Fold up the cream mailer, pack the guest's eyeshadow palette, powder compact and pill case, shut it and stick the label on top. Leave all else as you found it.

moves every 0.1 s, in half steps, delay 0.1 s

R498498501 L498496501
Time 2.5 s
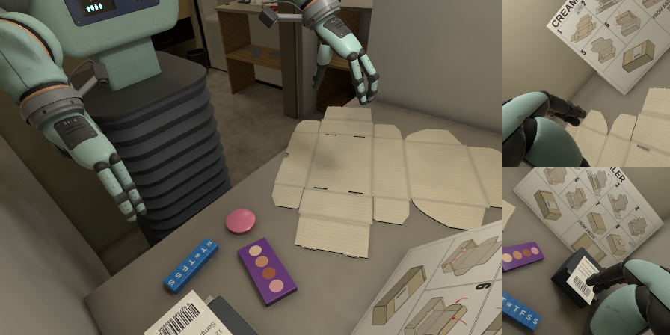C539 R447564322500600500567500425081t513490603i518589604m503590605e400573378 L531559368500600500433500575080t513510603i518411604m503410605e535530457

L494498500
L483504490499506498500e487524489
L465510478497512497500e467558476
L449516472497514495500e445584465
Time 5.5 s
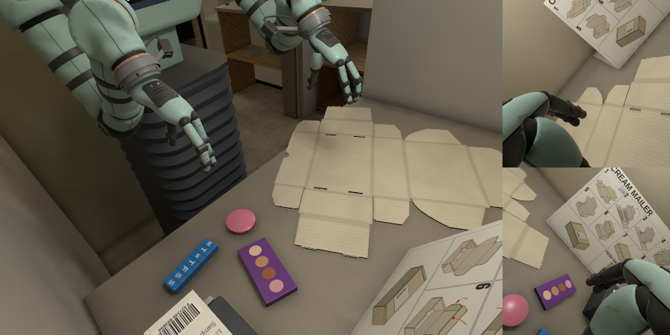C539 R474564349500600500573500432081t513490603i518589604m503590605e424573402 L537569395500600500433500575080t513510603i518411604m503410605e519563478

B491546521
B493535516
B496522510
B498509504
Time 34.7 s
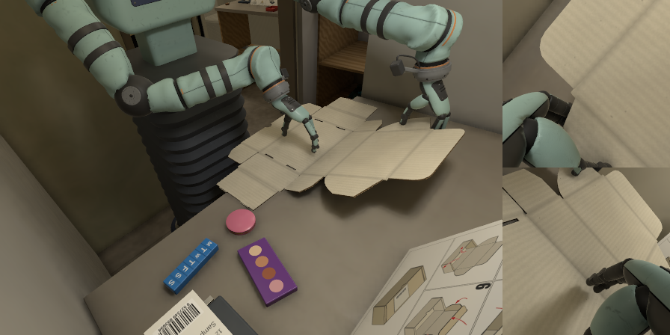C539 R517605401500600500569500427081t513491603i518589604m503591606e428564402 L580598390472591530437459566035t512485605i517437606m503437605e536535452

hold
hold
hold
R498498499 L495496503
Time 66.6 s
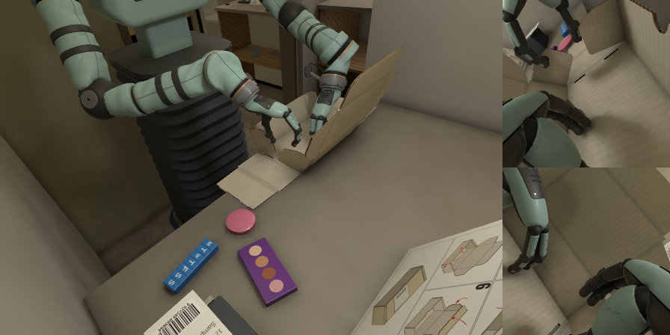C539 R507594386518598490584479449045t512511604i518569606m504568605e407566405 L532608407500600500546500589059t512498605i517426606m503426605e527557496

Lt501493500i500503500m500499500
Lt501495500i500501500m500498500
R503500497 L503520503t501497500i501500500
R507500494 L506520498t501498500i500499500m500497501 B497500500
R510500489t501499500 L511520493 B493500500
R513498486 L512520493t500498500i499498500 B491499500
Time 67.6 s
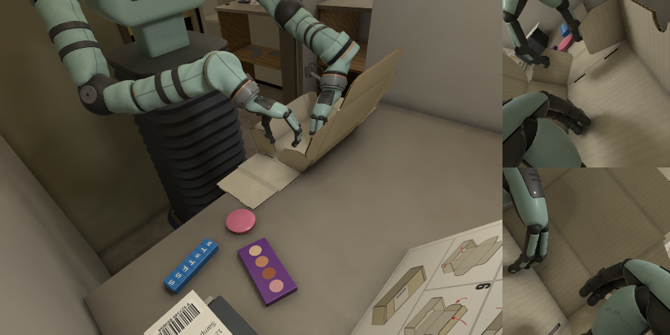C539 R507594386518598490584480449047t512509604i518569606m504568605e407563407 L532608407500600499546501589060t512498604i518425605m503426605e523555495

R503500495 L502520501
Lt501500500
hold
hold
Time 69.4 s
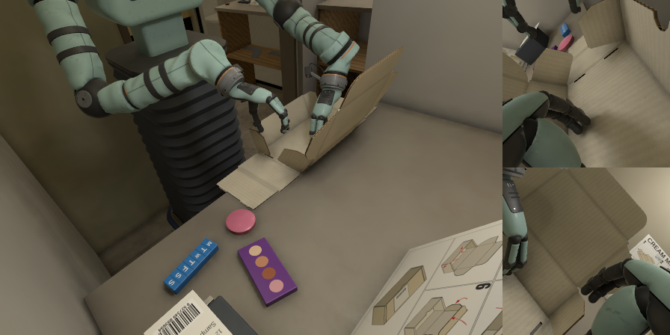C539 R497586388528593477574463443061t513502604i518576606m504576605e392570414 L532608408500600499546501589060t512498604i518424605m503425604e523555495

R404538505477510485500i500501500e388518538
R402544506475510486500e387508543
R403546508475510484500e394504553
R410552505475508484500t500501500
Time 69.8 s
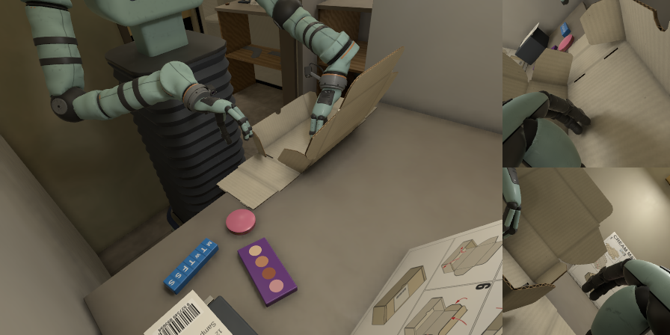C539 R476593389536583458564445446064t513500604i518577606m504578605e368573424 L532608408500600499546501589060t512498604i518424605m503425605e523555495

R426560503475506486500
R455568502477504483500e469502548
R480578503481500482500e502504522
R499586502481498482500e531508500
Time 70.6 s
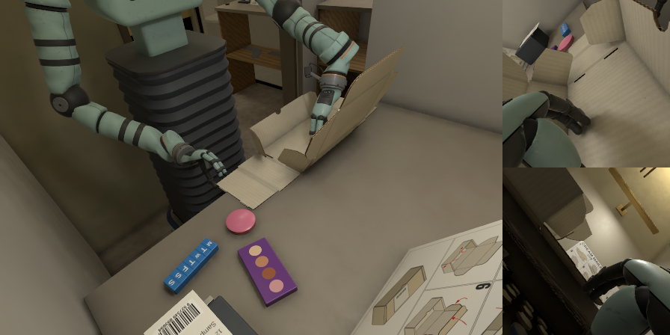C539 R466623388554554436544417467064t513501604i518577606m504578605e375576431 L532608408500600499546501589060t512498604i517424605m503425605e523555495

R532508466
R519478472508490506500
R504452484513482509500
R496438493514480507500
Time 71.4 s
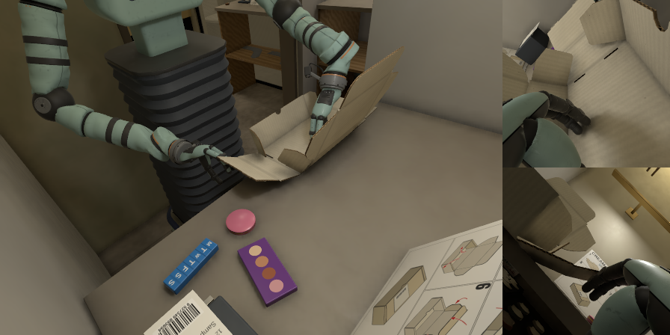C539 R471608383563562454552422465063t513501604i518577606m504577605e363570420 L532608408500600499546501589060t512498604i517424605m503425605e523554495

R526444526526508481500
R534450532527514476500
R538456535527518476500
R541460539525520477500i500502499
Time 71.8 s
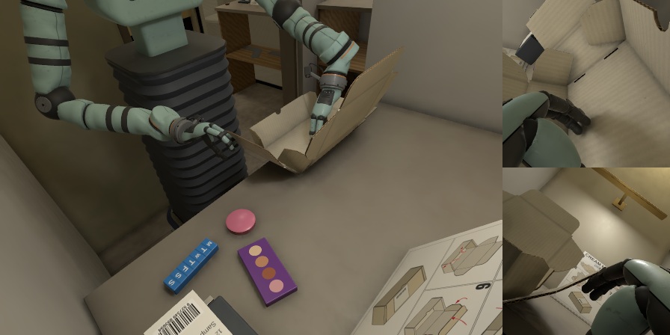C539 R477597390569561461538424447063t513501604i518577606m504577605e367574430 L532608408500600499546501589060t512498604i517424605m503425605e523555495

R544468540523518477500
R546474541520514482500
R544480540515510488500
R527486524508506492500i501501500e528504519
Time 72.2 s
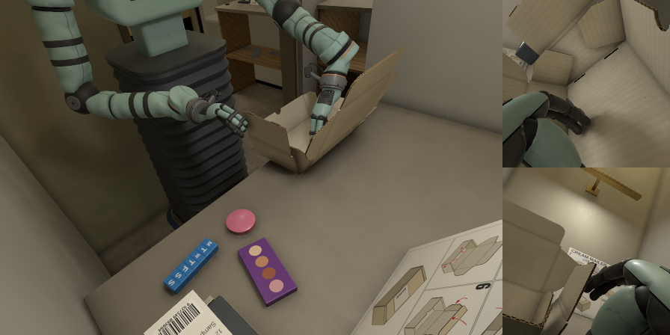C539 R486590399573557462519430431064t513501604i517578605m504577605e378578443 L532608408500600499546501589060t512498604i518424605m503425605e523554495

Re508502500
R502500499
R497502495499498502500
R475512476490492509500
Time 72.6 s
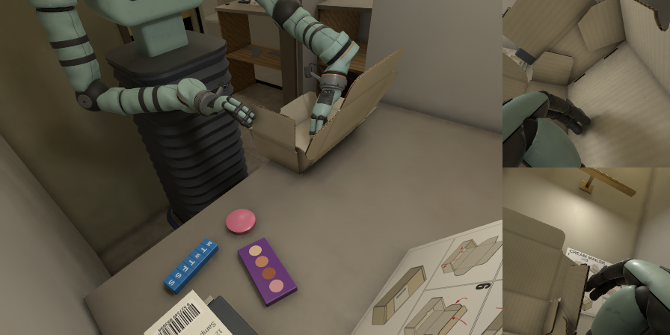C539 R488589401574556462516431429064t513501604i518579605m504577605e379578443 L532608408500600499546501589060t512498604i518424605m503425605e523555495

R451524455480486518500i501499501
R438534453473482524500
R436538461470478527500i500498501
R434538485474480526500i500498500
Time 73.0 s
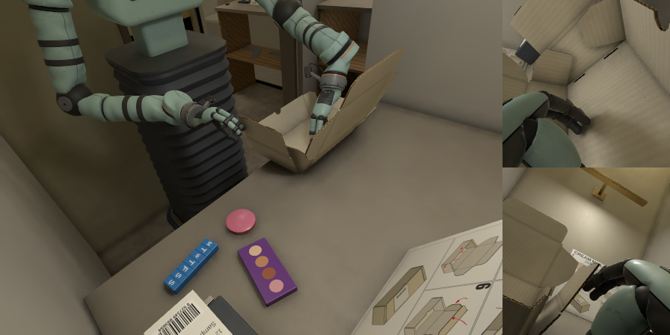C539 R477595393570560461534424444064t513501604i518579606m504577605e364574430 L532608408500600499546501589060t512498604i518424605m503425605e523555495

R439528504479486522500
R483494505494492524500e474484480
R532458497510494528500i500501500
R557440497518492535500 L501514504
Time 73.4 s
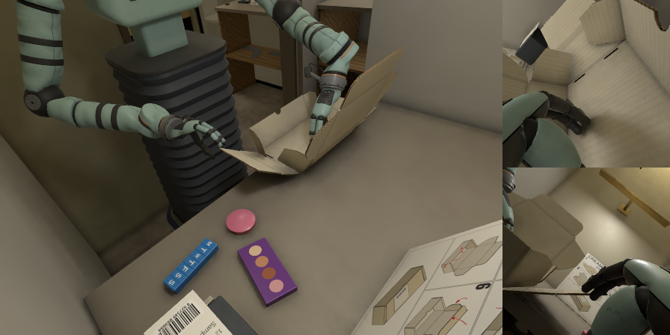C539 R469597392562568461553427456063t513501604i518577605m504578605e358570423 L532608408500600499546501589060t512498604i517424605m503425605e523555495

R569432496520490542500 L501496504
R572434499521488548500 L501472504
R572442506521482546500 L501442502t500501500i500499500m501498500
R568456513517474541500 L499424504
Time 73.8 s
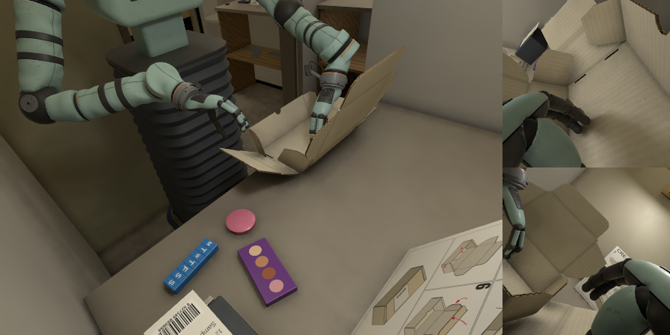C539 R483585391539589477575455453064t513501604i518578606m504578605e378562400 L532605408500600500546500589062t513498604i518423605m503423605e525554497

R558476515509460533500 L506426509502500499500
R554494515504448524500 L517438510504500499500
R555506512503446520500 L530456511508498498500
R557512512503446520500 L541470514512498497500
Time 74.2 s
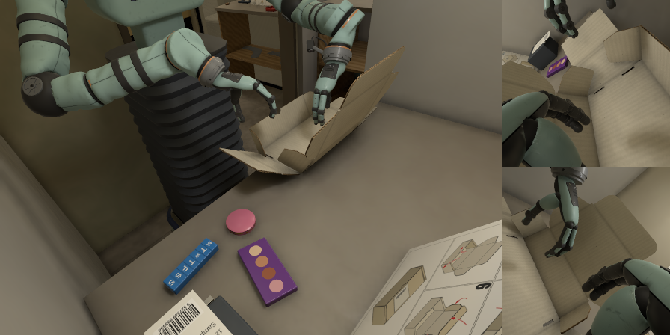C539 R496581395522597490595477480064t513501604i518578606m504578605e394548386 L535590409501600502546498589063t513499604i518423605m504422605e531548498

R557512512503446520500 L548474516514498496500
R557512514505446519500 L550476518514498496500
R553514513505446519500 L551476519514498496500
R547520512503450518500 L548476518514498496500
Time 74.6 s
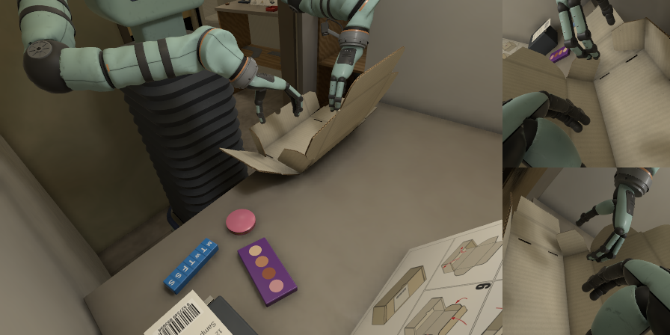C539 R509585397508600498598493521064t513501604i518578606m504578605e413533382 L546585413503599512544488589063t513499604i518423605m504422605e535541496

R537534513501464512500 L548476518513498494500
R525548510502478506500 L542478516511498495500
R512562505501490502500 L519486509
R501572502 L503502503
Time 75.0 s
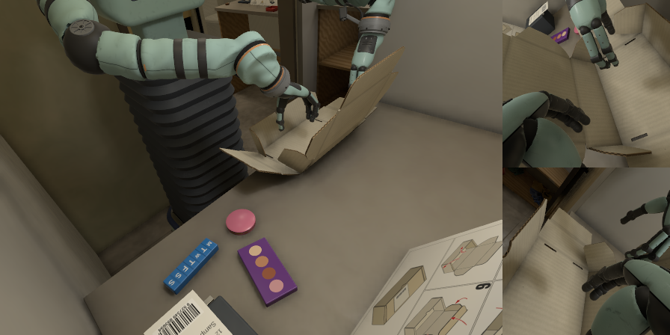C539 R517594399500600500590500544064t513501604i518578606m504578605e426536391 L556581416506598521542479588063t513499604i518423605m504422605e538536494

R496566501 L496532501
R496552501 L496556499
R496540501 L498564501
R496528501 L496554501
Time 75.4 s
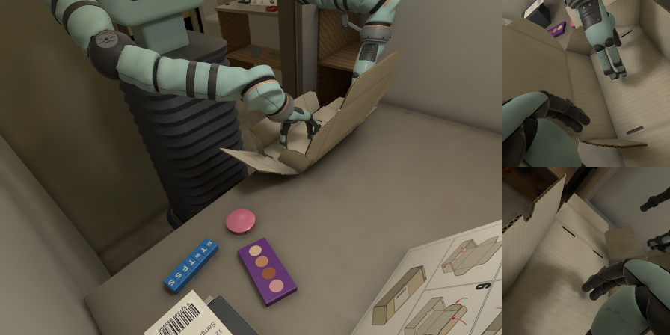C539 R517608399500600500590500544064t513501604i518578606m504577605e429541397 L557590416506598521542479588063t513499604i518423605m504422605e535539492

R494520500 L496528501
L500508500
Rm500502501
hold
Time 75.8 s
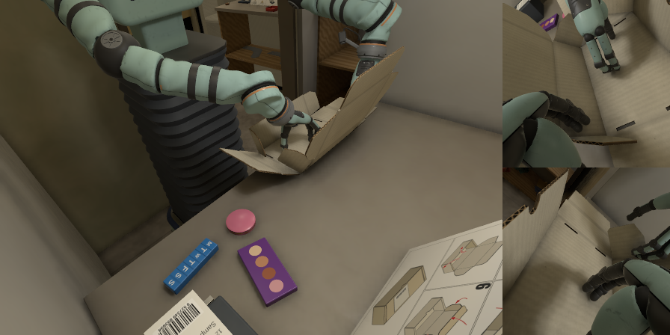C539 R517608400501600500590499544064t512501604i518578606m504576605e430541398 L556596417506598521542479588063t513499604i518423605m504422605e533540491

Rm499503501
Rt501501501i499500500 L499498498
L500496500
Rm499504502
hold
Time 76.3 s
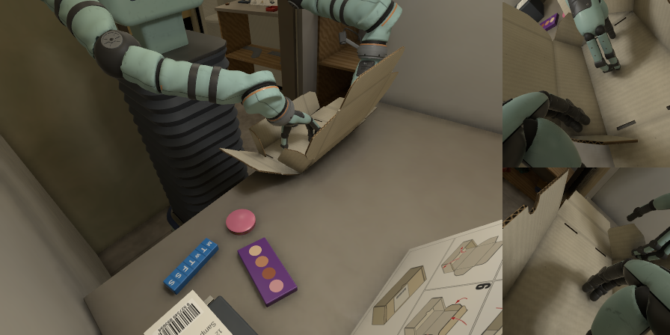C539 R517608400501600500590499544063t512501605i518577605m504576605e430541398 L556595417506598521542479588063t513499604i518423605m504422605e534540491

Ri500500499m499505501 L499498498
hold
Rm499506501 Lt500497500i500501500m500501500
Rm499506502 L499498496t500493500i500505500m500505500
Rt501502500i500500501m499507502 L497500495
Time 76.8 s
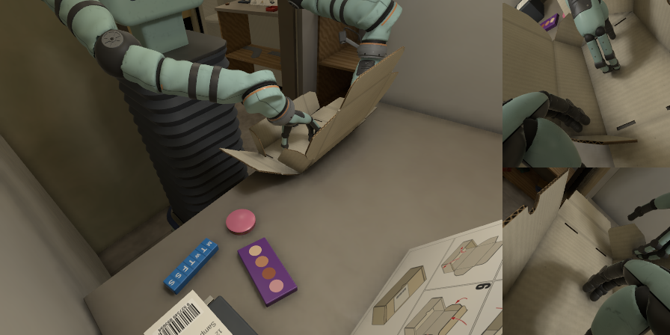C539 R517608400500600500590500544063t512501605i518577605m504576604e430541398 L556595417506598521542479588060t513496604i518424605m504423605e533540491

L494500493t500494500i500505500m500505500
L494500493499500498500t500494500i500505500m500505500
Rt502502500m499508502 L495498491t500495500i500505500m500505500
L496500493t500495500i500505500m500505500
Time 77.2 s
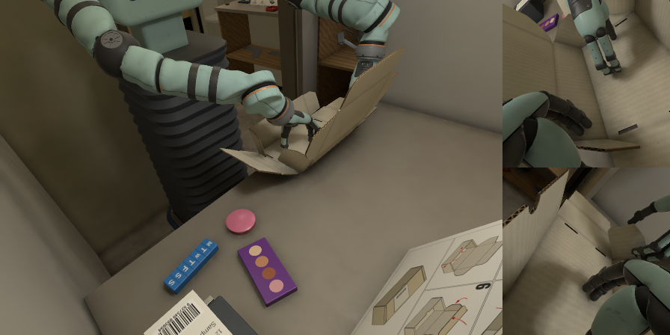C539 R517608399501600500590499544064t512501604i518578605m504576605e430541398 L555596415507598521542478588046t513489604i518430605m504429605e533540490

L496500493t500496500i500505500m500505500
Rm499508502 L494500493t500496500i500505500m500505500
L494500493498500499500i500505500m500505500
Rm498509502 L496500493t500497500i500505500m500505500
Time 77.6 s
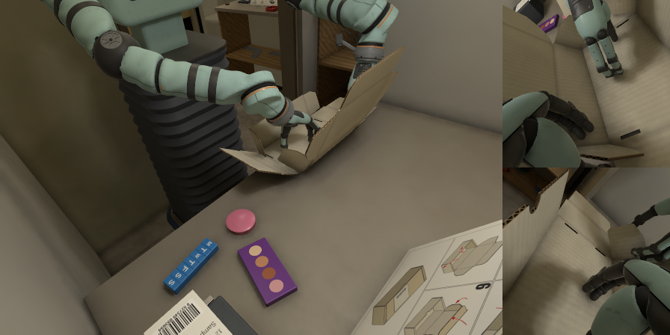C539 R517608399501600500590499544063t513501604i518577606m504577605e429541398 L553596414508598520542479588036t513485604i518436605m504435605e532541490

L496500493t500497500i500505500m500505500
L496500493t500497500i500505500m500505500
L496500493t500497500i500505500m500505500
L496500493499500498500t500497500i500505500m500505500
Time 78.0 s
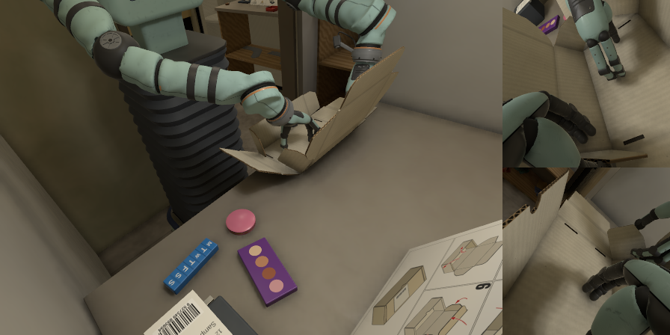C539 R517608399502600500590499544063t513501604i518577606m504577605e429542398 L552596413508598519542479588028t513482604i517442605m504441605e532541489

L496500493t500496500i500505500m500505500
Rt501501501m498510501 L496500493i500505500m500505500
L496500493t500496500i500505500m500505500
L496500493498500501500t500496500i500505500m500505500
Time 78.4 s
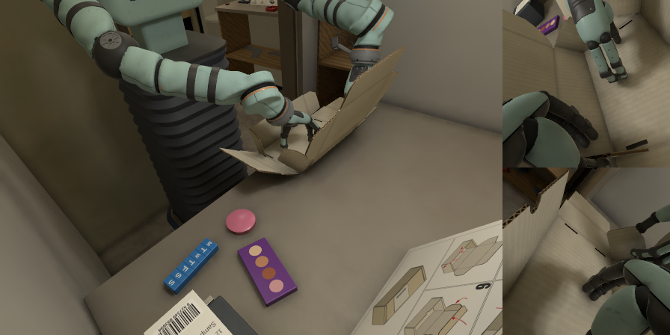C539 R517608399501600500590499544063t513501605i518577606m504577605e429541398 L551596411509598519542479588019t513479604i517448605m504447605e531541488

L495500491t500501500i500505500m500505500
Rt502500500 L495500491i500505500m500505500
Rm498511501 L498500494499500498500i500506500m500505500
Li500506500m500505500
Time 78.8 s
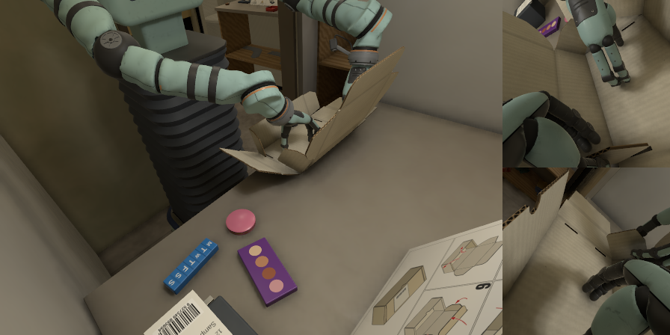C539 R517608399501600500590499544063t513502605i518577606m504577605e429541398 L550596410509598518542480589014t512481604i518454606m504453605e531541487

Lm500505500
Lt501493499i500503498m500501499
L502502499t501484496i499508495m500502497
Rm497512501 L500506500t502474492i499513493m500505496
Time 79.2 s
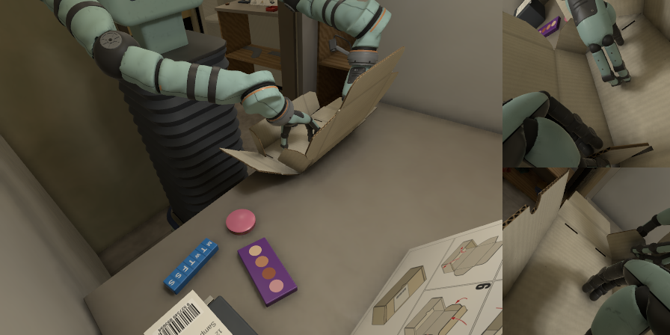C539 R517608399501600500590499544063t513502605i518577606m504577605e429541398 L550597410509598518541480589005t513476604i517460604m504457604e531541487

Rt502499500 Lt503474489i499513492m500507496
L501502498t502481493i499511494m500504498
Lt503480491i500513492m500505497
Rm498512500
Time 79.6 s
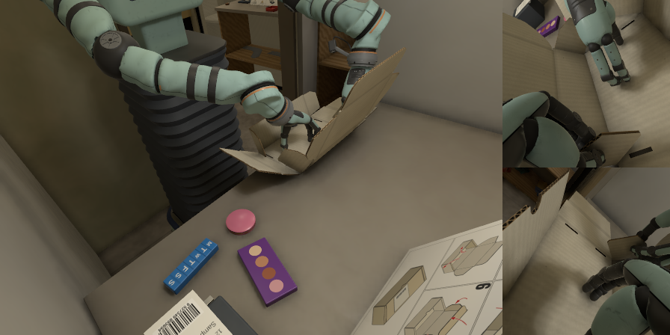C539 R517608399501600500590499544063t512502605i518577606m503577605e429542398 L550597410509598518541480589000t513471603i517462603m503458603e530541487

Lt503477490i498516492m501508497
R496508499
R496488499m498511500
R498450501
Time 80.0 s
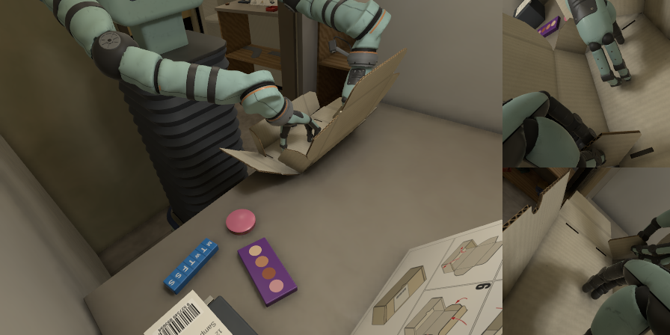C539 R516607399500600500590500544068t514501605i518577606m502587606e428541397 L550597409509598518542480589000t513471603i517462604m505460603e530541487

R499410502t499500500m501496500
R491406498500506500500m502491500
R483420492501512498500m502490500
R480446489500526492500t499500500
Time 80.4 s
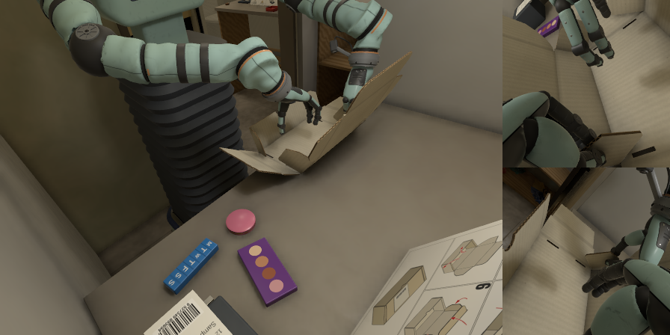C539 R515589398501600499592499540065t513501605i518577606m503581605e422534387 L550597409509598518542480589000t513472603i517463603m505460604e531541488

R478472489499540488500
R477486490500548484500
R476490488500550484500
R476490488500550484500
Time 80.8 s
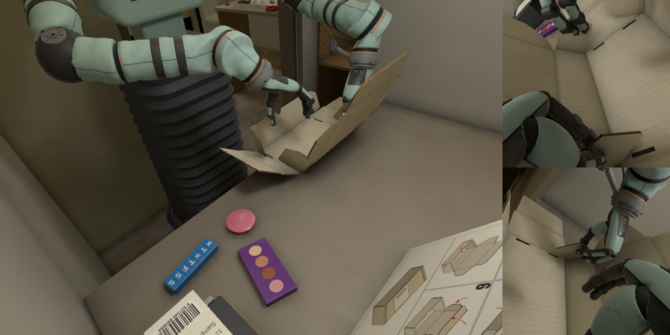C539 R511585395512599496599489506064t513501605i518577606m503578605e411536383 L550597409509598518542480589000t513472603i517463603m505460604e531541487

R476492488497550482500 Lt504476489
R474494486497550482500
R473494484498550484500
R475496486498550484500
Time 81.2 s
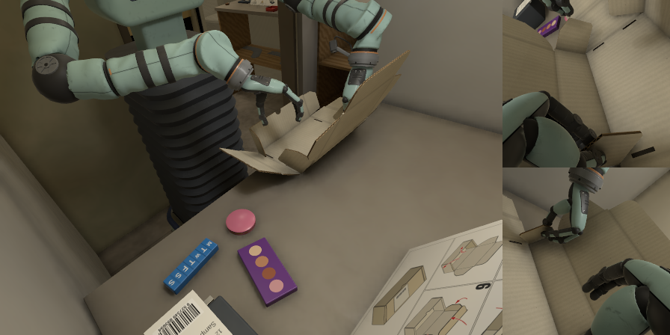C539 R505583391522597489592476469064t513501605i518577606m503578605e402548388 L550597409509598518542480589000t513472603i517463603m505460604e531541487

R474498488498552484500
R459506492491544484500
R441516495486530485500e446544537
R421528498481520484500e423534531
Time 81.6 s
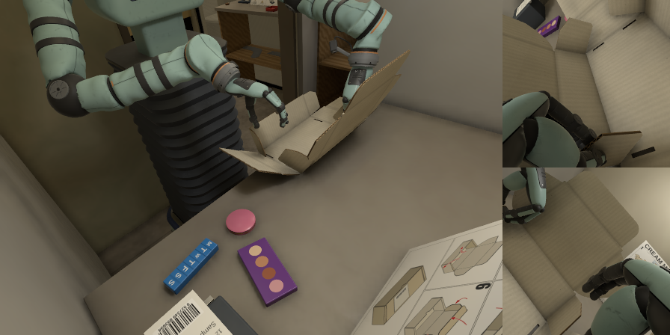C539 R496584389529593476574462444064t513501605i518577606m503578605e393560398 L550597409509598518542480589000t513472603i517463603m505460604e531541487

R407540502477514485500e405530532
R402546506475510486500e400522535
R401546508475508486500e401514539
R407548508476508488500e411508540
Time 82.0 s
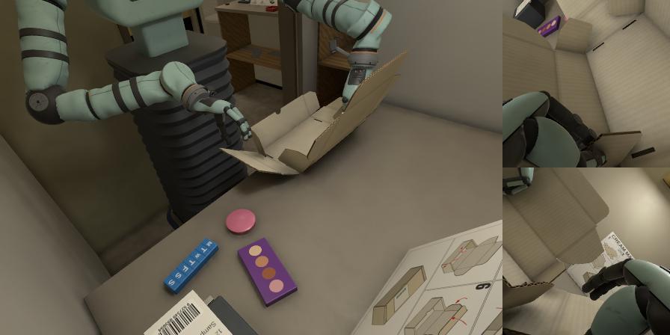C539 R476593389537583458563444446064t513501605i518577606m503578605e371564405 L550597409509598518542480589000t513472603i517463604m505460604e531541487

R416554504476508488500e428506542
R435562497474506482500e453508540
R456574489470500475500e484512533
R481576482470496475500e517518524
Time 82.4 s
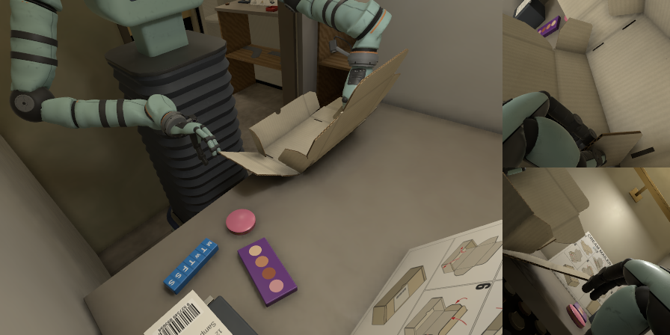C539 R462606387546566441551426457064t513501605i518577606m503578605e361566413 L550597409509598518542480589000t513472603i517463604m505460604e530541487

R500568477475496478500e543522515
R516542473486498485500
R529516467495498495500
R530498467502496501500
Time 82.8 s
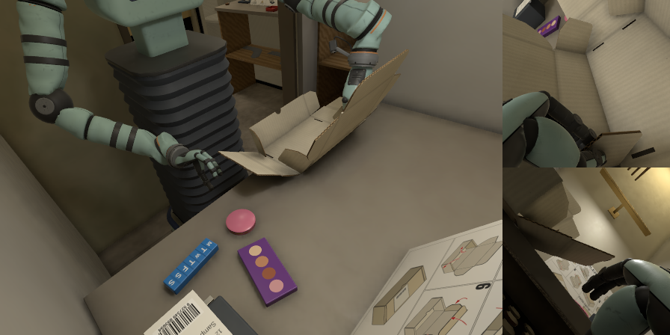C539 R465616380555553435543416468064t513501605i518577606m503578605e370569414 L550597409509598518542480589000t513472603i517463604m505460604e531541487

R526484472509494504500
R514466484519486509500
R503446497529476515500
R505434509530478511500
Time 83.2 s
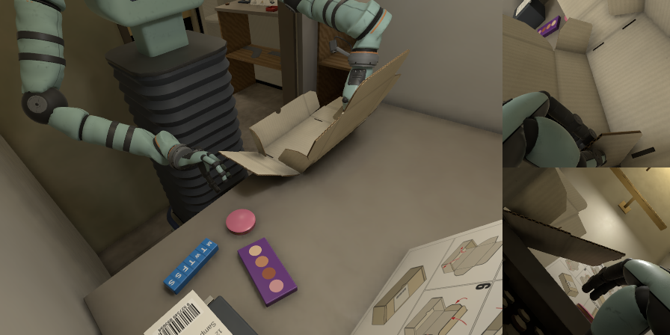C539 R468610377557565449553424462064t513501605i518577606m503578605e366563405 L550597409509598518542480589000t513472603i517463604m505460604e531541487

R511434518526486505500e476460459 Lt505476489i498516491m499507496
R521438523524496498500e494478477
R529446532525506493500e508502498
R535456536528512488500e518518514
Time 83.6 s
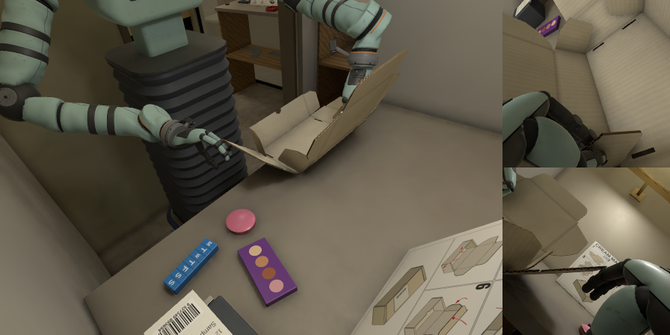C539 R473597382559573466554433449064t513501605i518577606m503578605e364558400 L550597409509598518542480589000t514472603i517463604m506460603e531541487

R537462538529514484500e526530526
R539466539526518481500e533538539
R542472542525520479500e540542549
R545478544521518480500e546540554 L500504506498500499500
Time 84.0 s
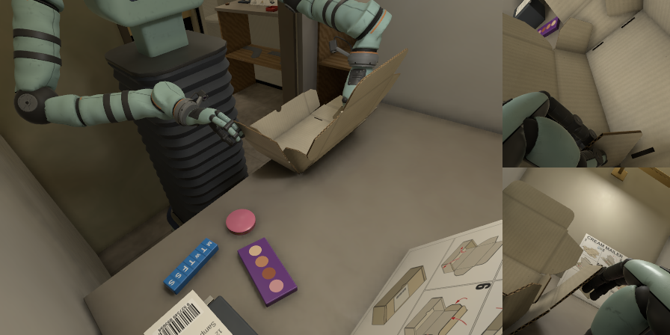C539 R482590391565571473537439429064t513501605i517577606m503578605e371566408 L550597409509598518542480589000t514472603i517463604m506460603e531541487

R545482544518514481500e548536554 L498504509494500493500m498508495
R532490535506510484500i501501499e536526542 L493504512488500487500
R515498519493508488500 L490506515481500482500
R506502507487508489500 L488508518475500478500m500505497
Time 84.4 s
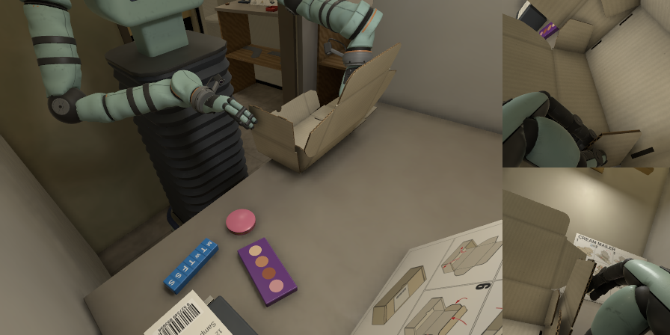C539 R489588397571564470523439424064t513501605i518577605m503578605e378572418 L549597410518598509540484590000t514472603i517463604m504461603e532546496

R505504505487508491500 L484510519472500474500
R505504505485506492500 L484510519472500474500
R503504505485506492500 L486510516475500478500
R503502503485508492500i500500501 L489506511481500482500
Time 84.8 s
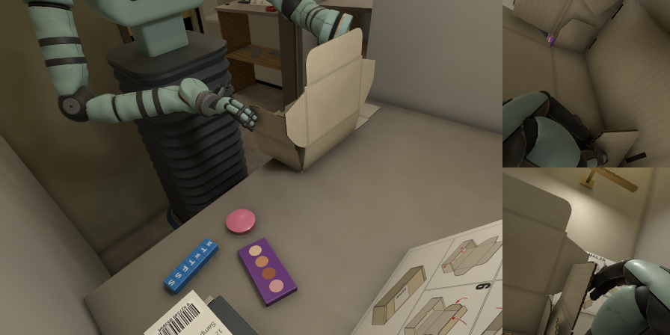C539 R490589398573555460514430430065t512501605i518578605m503578605e381574422 L547599413536593490538495592000t515472603i517462604m505461603e529554510

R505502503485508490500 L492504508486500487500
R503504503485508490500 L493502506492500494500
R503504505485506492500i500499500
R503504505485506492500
